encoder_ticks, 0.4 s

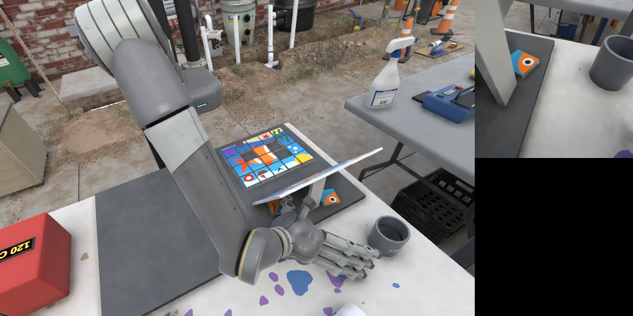R joints 12 62 14 89 37 68 -75, 622 222 31, -9 85 -53, 99 14 6, 152, tips 0 -120 156, 30 119 160, 0 118 160, -30 118 160. Torso joints 718. Base. Camera 827 -81 590, -67 28 -69, 45 89 -8
2182,2754,2212,3064,2464,2825,1191,152,0,-120,156,30,119,160,0,118,160,-30,118,160,718,0,0,2048

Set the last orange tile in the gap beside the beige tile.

2199,2753,2208,3066,2448,2839,1181,152,0,-120,156,30,119,160,0,119,160,-30,119,160,718,0,0,2048
